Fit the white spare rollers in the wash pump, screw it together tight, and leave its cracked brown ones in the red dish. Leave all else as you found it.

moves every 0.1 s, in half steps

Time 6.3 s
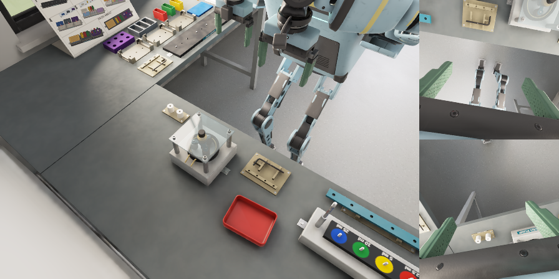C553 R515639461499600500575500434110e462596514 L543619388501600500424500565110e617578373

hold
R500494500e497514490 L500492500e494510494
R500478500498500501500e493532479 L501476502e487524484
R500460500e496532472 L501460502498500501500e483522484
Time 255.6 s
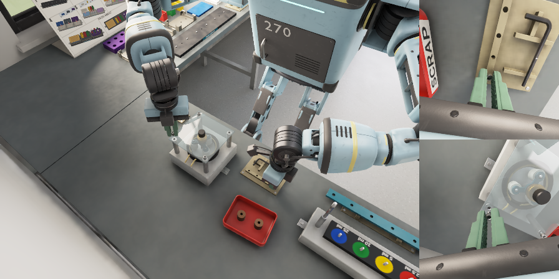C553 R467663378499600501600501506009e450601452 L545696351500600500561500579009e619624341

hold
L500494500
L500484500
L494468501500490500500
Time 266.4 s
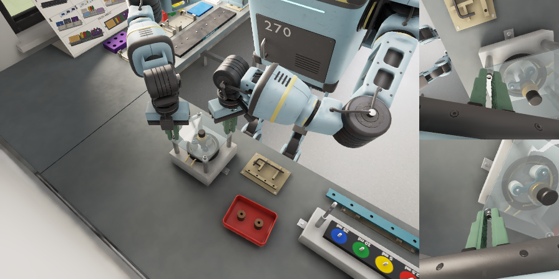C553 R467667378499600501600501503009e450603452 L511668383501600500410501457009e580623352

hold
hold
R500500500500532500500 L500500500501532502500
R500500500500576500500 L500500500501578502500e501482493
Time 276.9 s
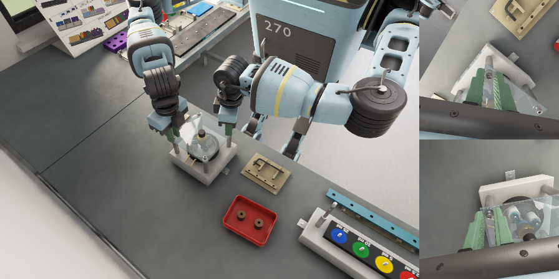C553 R467668378499600501557500582016e450604452 L511668383500600500481500402016e580608349

R500500500500410500500 L500500500500410500500
R500500500500392500500 L500500500500392500500
R500498500500388500500 L500500500500388500500e501504502
R500500500500388500500 L500502500500388500500
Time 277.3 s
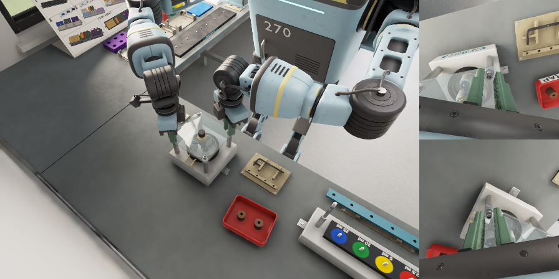C553 R467667378499600501485499599016e450604452 L511668383500600500554500416016e580608349

R500500500500388500500 L500500500500388500500
R500502500500386500500 L500502500500388500500e500506500
R500500500500386500500 L499498498500388500500
R500500500500388500500e500492500 L500498500500386500500
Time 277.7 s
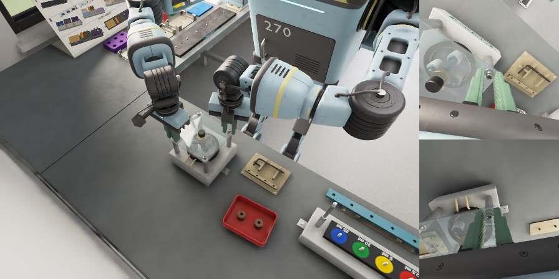C553 R467668378499600501415498553016e450604451 L511668382500600500599500485016e580610349

R500500500500388500500 L500500500500386500500
R500498500500388500500 L500502500500388500500
R500500500500388500500 L500502500500388500500e500508500
R500500500499388498500 L500498500500388500500
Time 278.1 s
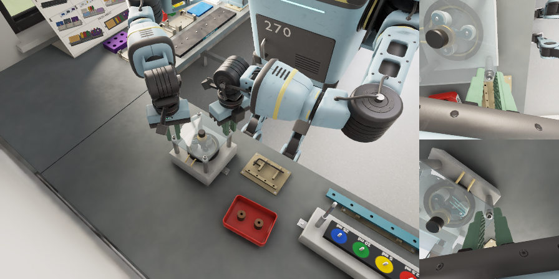C553 R467667378498600501404499471016e450604452 L511668382500600500576500566016e580612349

R500500500500388500500 L500498500500388500500
R500500500500388500500 L500500500500388500500
R500500500502386499500 L501502502500388500500e499508503
R500500500502386499500 L500500500500386500500
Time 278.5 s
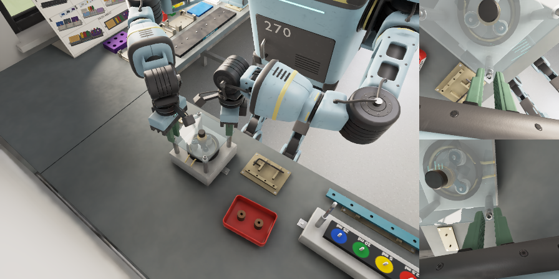C553 R467667378499600501460500409016e450604452 L511668383500600500500500600016e580615349

R500500500500388500500 L500500500500388500500
R500502500500388500500e500494500 L500502500502388499500
R500500500500388500500 L500500500500388500500
R500498500500388500500 L500498500500386500500e501508502
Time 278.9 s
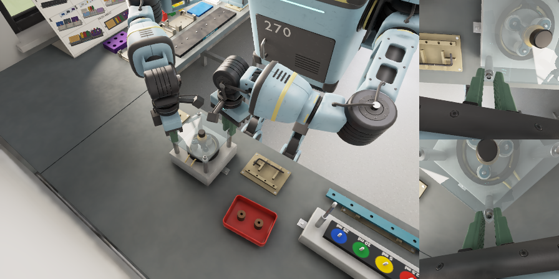C553 R467667378499600500542501409016e450603452 L511668382501600500425501566016e580618350

R500500500500388500500 L500500500500386500500
R500500500500388500500 L500500500500388500500
R500500500502386499500 L500502500500388500500
R500500500502390499484 L500500500500390500484e501514502
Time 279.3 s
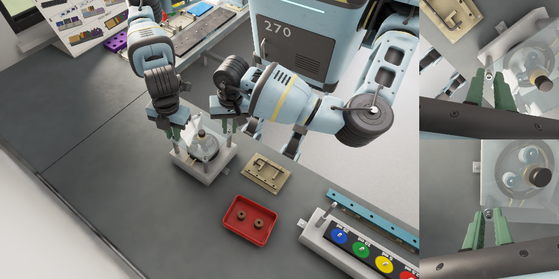C553 R467667378499600501596501473016e450603452 L511668383501600500401501486016e581621351

R500500500500426500500 L500500500500426500500
R500500500500472500500 L500498500500472500500
R500498500500494500500
R500498500500502500500 L500500500500504500500
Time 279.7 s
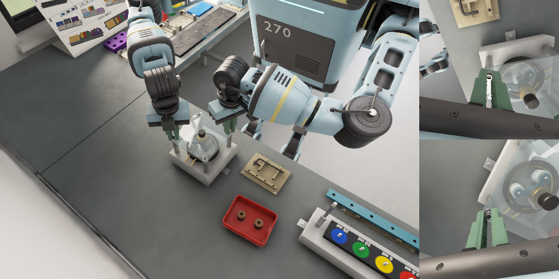C553 R467668378499600501600501506009e450604452 L511668383501600500411501454008e581622351

R500498500500540500500 L500500500500538500500
R500498500500584500500e500494500 L500500500500584500500
R500498500500606500500 L500500500501608502500
R500498500500612500500 L500500500501612502500e502480495
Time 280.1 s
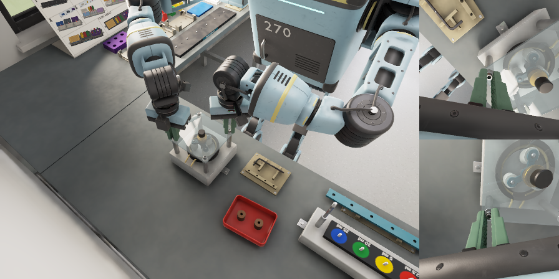C553 R467668378499600501590501456009e450603452 L511668383501600501400501505008e581620351

R500498500500614500500 L500500500498612501500
R500498500500612500500 L500500500498612501500
R500498500500612500500 L500500500500612500500
R500498500500614500500 L500500500500612500500e498484496
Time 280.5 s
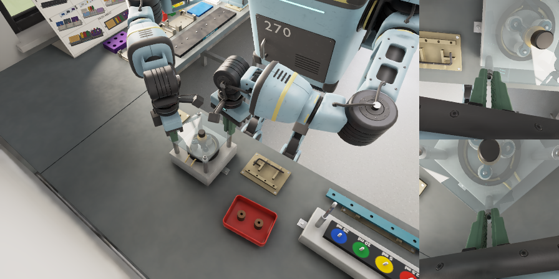C553 R467668378499600501525501403009e450604452 L511668383500600500438500579008e581617350

R500498500501612502500 L500500500500612500500
R500498500501612502500 L500500500500612500500
R500498500500612500500e500494500 L500500500500614500500
R500498500498612501500 L500500500500614500500
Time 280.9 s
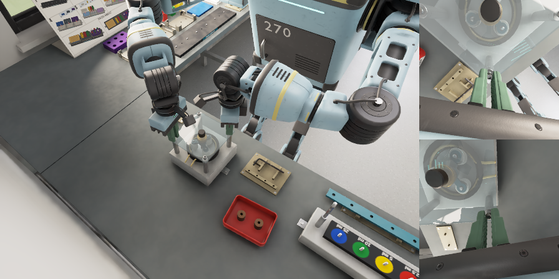C553 R467668378499600501443500418009e450604451 L511668383500600500519500598008e580614349

R500498500498612501500 L500500500500612500500e499484498
R500498500500614500500 L500500500500612500500
R500498500500612500500 L500500500500612500500
R500498500500612500500 L500500500500612500500
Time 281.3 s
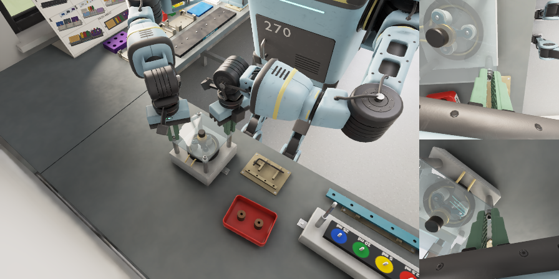C553 R467668378499600501401499490009e450604452 L511668383501600500587499550008e580612349

R500498500500612500500 L498500501500612500500e499486498
R500498500500612500500 L498500501500612500500
R500498500500612500500 L500500500501612502500
R500498500500614500500e500494500 L500500500501612502500
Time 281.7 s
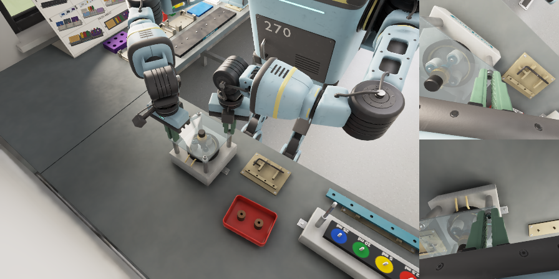C553 R467668378499600501427499568009e450604452 L511668382500600500595500467008e580610349

R500498500500614500500 L500500500498614501500
R500498500500612500500 L500500500498614501500e498488501
R500498500500612500500 L498500501500612500500
R500498500500612500500 L500500500500612500500
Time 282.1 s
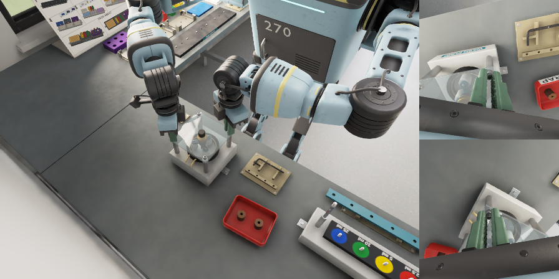C553 R467668378499600500504500600009e450604452 L511668383500600500537500407008e580608349

R500498500500614500500 L500500500500612500500
R500498500500584500500 L500500500500584500500
R500498500500536500500 L500500500500538500500
Le499492498
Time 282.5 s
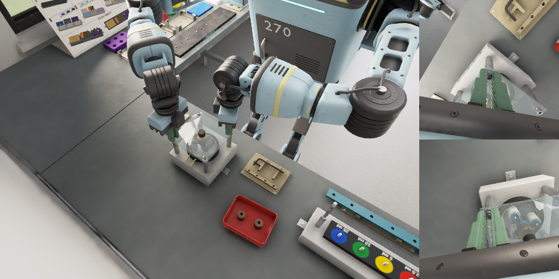C553 R467668378499600500559500581009e450604452 L511668383500600500479500402008e580608349

hold
hold
R500498500500500500500
hold
R500498500500500500510 L500500500500500500510
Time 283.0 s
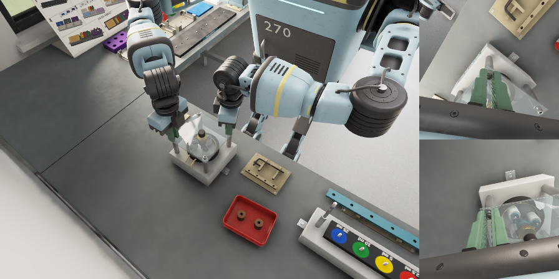C553 R467668378499600500559500581009e450605452 L511668383500600500479500402008e580607348

R500498500500500500507 L500500500500500500508
hold
L500500500
R500502500500490500500 L500500500500488500500
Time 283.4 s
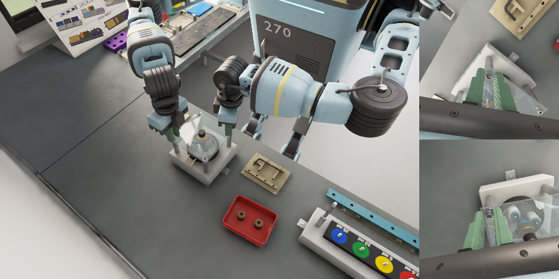C553 R467667378499600500559500581016e450604452 L511668383500600500479500402016e580607349

R500502500500448500500 L500500500500448500500
R500500500500406500500 L500500500500408500500
R500500500500390500500e502492499 L500498500500390500500
R500500500500388500500 L500498500500386500500
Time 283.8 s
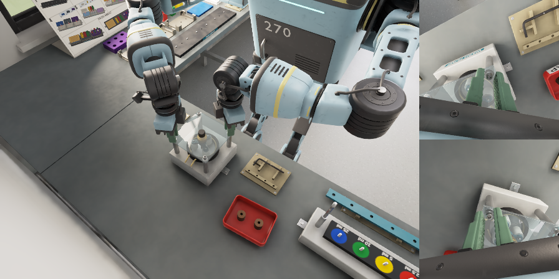C553 R467668378499600501504499600016e450604452 L511668383500600500537500407016e580608349

R500498500500388500500 L500500500500388500500
R501502502500388500500 L500502500500388500500e500504500
R500500500500388500500 L499498498500388500500
R500500500500388500500 L500500500500388500500
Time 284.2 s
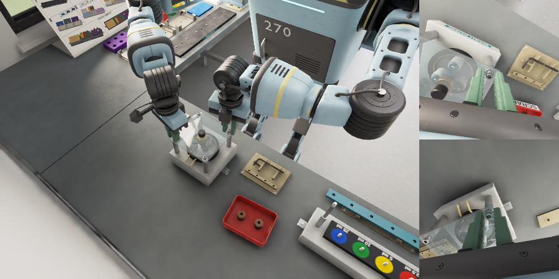C553 R467668378499600501427499569016e450604452 L511668382500600500594500467016e580609349

R500500500500388500500 L500500500500388500500
R500498500500386500500 L500500500500388500500e498504501
R500498500500386500500 L500500500500388500500
R500500500500388500500 L500500500500388500500
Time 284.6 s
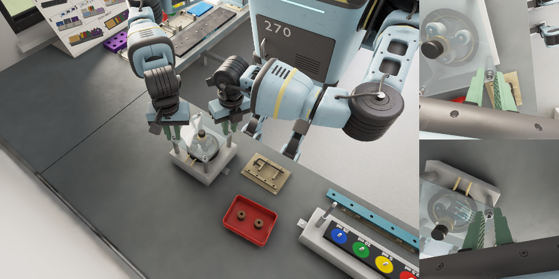C553 R467667378499600501401499489016e450604452 L511668382500600500587500549016e580611349

R500500500499388498500e498494501 L500500500500386500500
R500500500499388498500 L500500500500386500500e498506501
R500500500500388500500 L501500502502388499500
R500500500500388500500 L500498500500388500500
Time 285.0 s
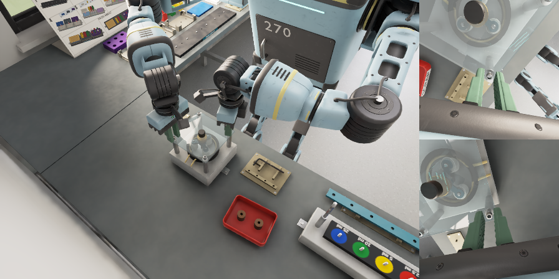C553 R467668378499600500443500418016e450603452 L511668383500600500519500598016e580614349

R500500500500388500500 L500500500500388500500
R500500500500386500500 L500500500500388500500e499508503
R500500500500388500500 L500500500500388500500
R500500500500388500500 L500500500500386500500
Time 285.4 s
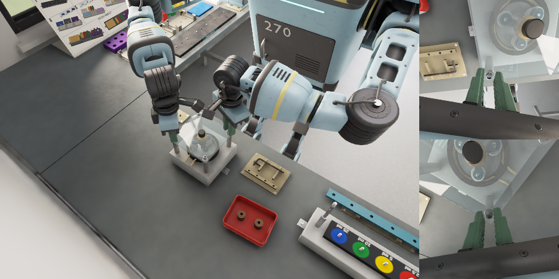C553 R467667378499600500524501403016e450603452 L511668382500600500439500579016e580616350

R500500500500386500500 L500502500502386499500
R500500500500388500500 L500500500500388500500e501510502
R500500500500388500500 L500500500500388500500
R500500500500388500500e501494497 L500498500500388500500
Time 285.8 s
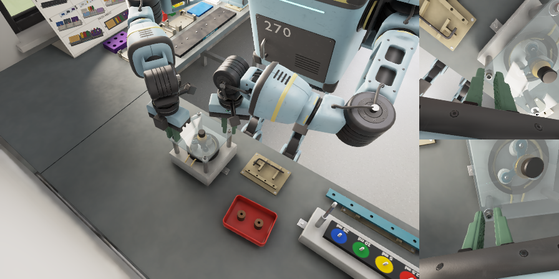C553 R467667378499600500589501455016e450604452 L511668383500600500400500505016e581619350

R500500500500392500484 L500500500500392500484
R500498500500430500500 L500500500500430500500
R500500500500474500500 L500500500
L500500500500496500500
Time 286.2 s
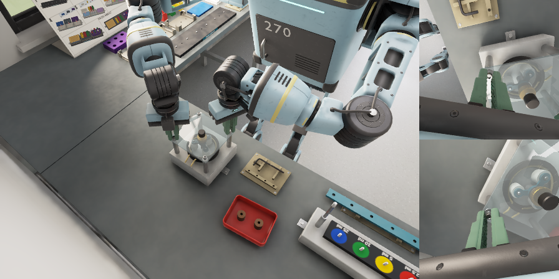C553 R467667378499600500600501506009e450603452 L511668383501600500411501454008e581622351

R500500500500506500500 L500500500500504500500
R500500500500544500500 L500500500500544500500
R500500500500588500500 L500500500500588500500e500482496
R500500500500608500500 L500500500500608500500
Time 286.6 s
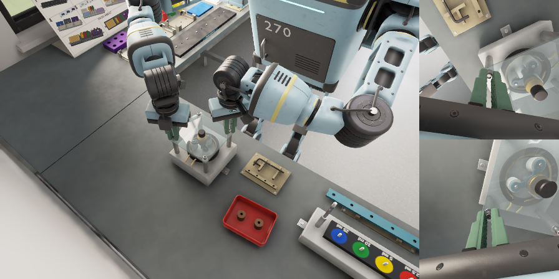C553 R467668378499600500596501473009e450603452 L511668383501600500401501486008e581620351

R500500500500612500500 L500500500500612500500
R500500500500612500500 L500500500500612500500e500482496
R500500500500612500500 L500500500500612500500
R500500500500612500500 L500500500500612500500
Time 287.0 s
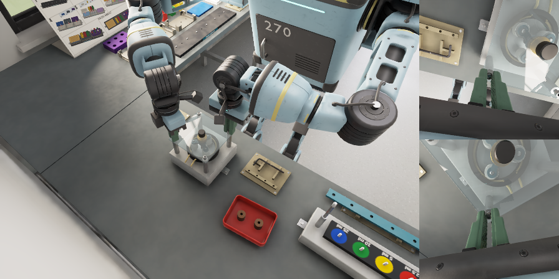C553 R467668378499600500543501410009e450604452 L511668383501600500424501565008e580617350

R500500500500614500500e500494500 L500500500500614500500
R500500500500614500500 L500500500500614500500
R500500500500612500500 L500500500500612500500e500484496
R498500501500612500500 L500500500500612500500
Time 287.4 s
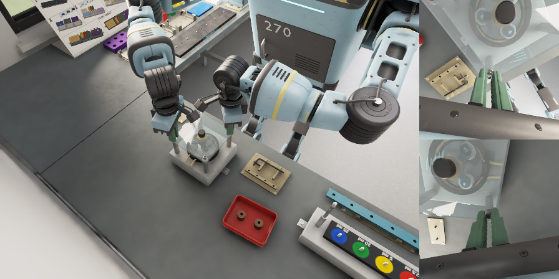C553 R467668378499600500460500408009e450603452 L511668383501600500500500600008e580614349

R498500501500612500500 L500500500500612500500
R498500501500612500500 L500500500500612500500
R500500500500612500500 L500500500500612500500e499486498
R500500500500614500500 L500500500500612500500
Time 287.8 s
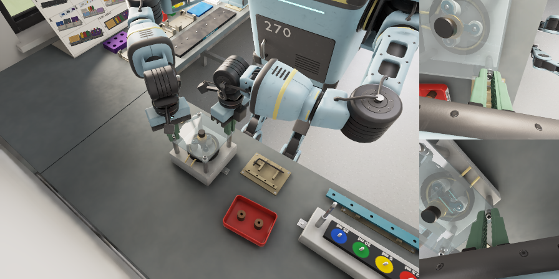C553 R467668378499600500404499470009e450604452 L511668383500600500575500566008e580612349

R500500500500614500500e500494500 L500500500500612500500
R500500500500612500500 L500500500500614500500
R500500500500612500500 L500500500500614500500
R501498502500612500500 L500500500500612500500e500488500
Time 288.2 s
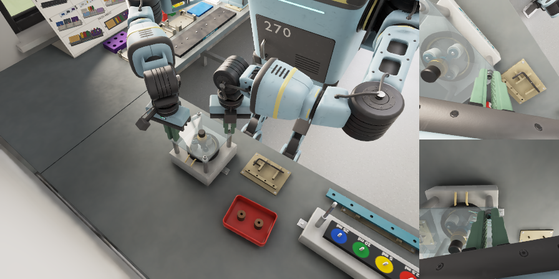C553 R467668378499600500415499553009e450604452 L511668383500600500599500486008e580610349

R501498502500612500500 L500500500500612500500
R500500500500612500500 L498500501500614500500
R500500500500614500500 L498500501500614500500
R500500500500614500500 L500500500501614502500e501488497
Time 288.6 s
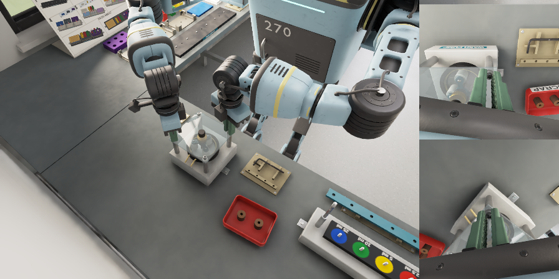C553 R467668378499600500484500599009e450604452 L511668382501600500554499416009e580609349

R500500500500614500500 L500500500501614502500
R500500500500612500500 L500500500500612500500
R500500500502580499500 L500500500500578500500
R500500500502534499500 L500500500500534500500
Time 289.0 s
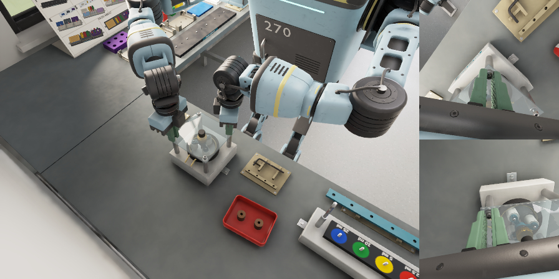C553 R467668378499600501556500583009e450605452 L511668383500600500482500402009e580607349

hold
hold
R500500500500500500510 L500500500500500500510
hold
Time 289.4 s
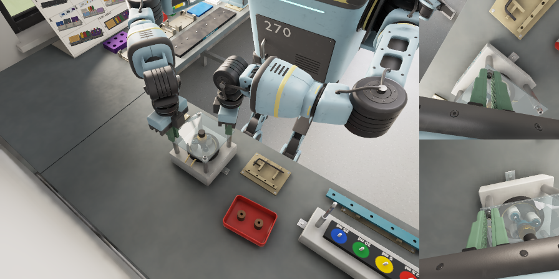C553 R467668378499600501559500581013e450605452 L511668383500600500479500402012e580607349

hold
hold
R500496500e500490500 L500496500
R500486500 L500486500
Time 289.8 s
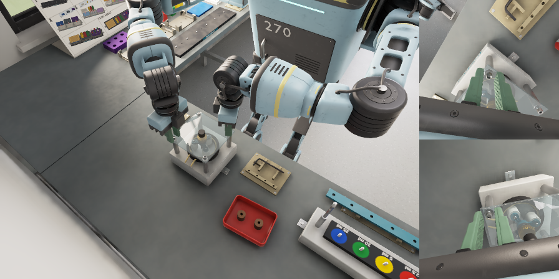C553 R467667378499600501559500581019e450604452 L511668383500600500479500402018e580607349

R501474502498496501505 L502474499500494500500
R504462512500488500500 L511466492500478500500
R511454524500470500500 L525466482500458500500
R524456548500436500500 L540478469500426500500e544484476
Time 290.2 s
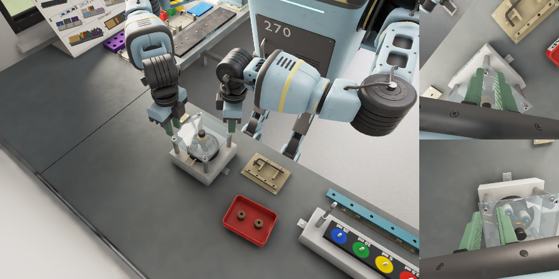C553 R468660381499600500549500587024e449600454 L514661381500600500496500400018e583604347

R532460572500408500500 L554496462500400500512e558492473
R536462579500398500500 L560514463500390500500e564506475
R536462579502398499500 L556526470500388500500e559516479
R536464579502396499500 L551536477502388499500e551522484
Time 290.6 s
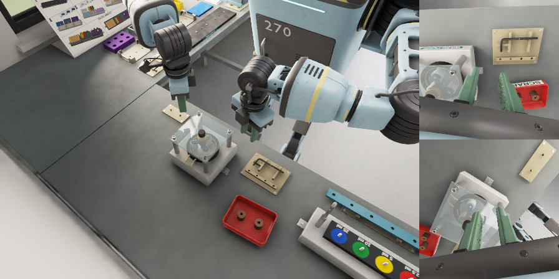C553 R476651397499600500478500598024e443596466 L526663373500600500569500428030e596605341

R530468568502410499500 L545540483502390499500
R516482539502450499500 L543546486500390500500
R507496512 L542552489500388500500
R500500500500498500500 L543558488502388499500
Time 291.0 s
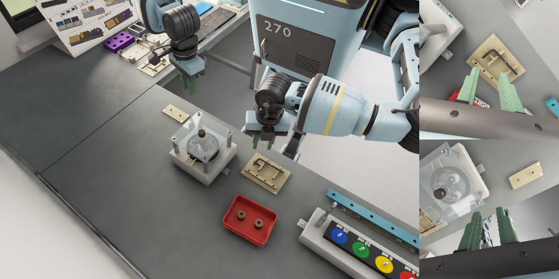C553 R480647407499600500440499580024e441594471 L536673370500600500600500504030e607612339

R499500498 L544558490502390499500e543532500
L545556491499390498500
L538550491499402498500
R500502500 L522530495500444500500
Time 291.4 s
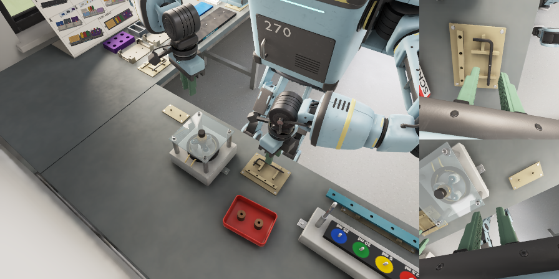C553 R480647406499600500440499580024e441594472 L546686368500600500567500575030e616619340

hold
L500498500500498500500
hold
L500500500
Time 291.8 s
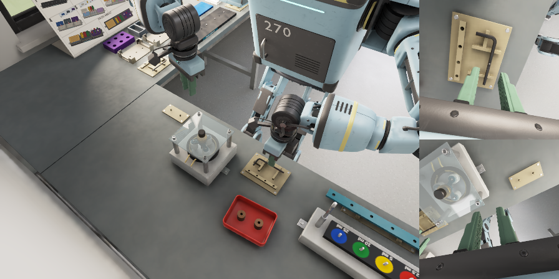C553 R480647406499600500440499580024e441594472 L546686368500600500561500580030e617620340

L500506500500500500488
L498522501
L497536499
L497538499500502500500
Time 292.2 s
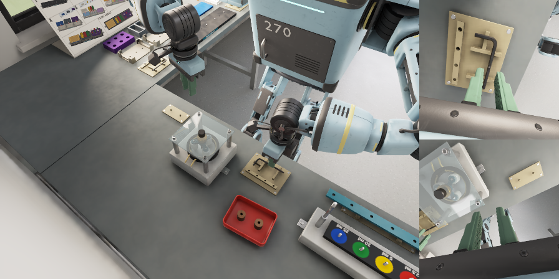C553 R480647406499600500440499580024e441594471 L546691368500600500561500580018e617622340

L500532500
L500524500
L500516500
L500508500
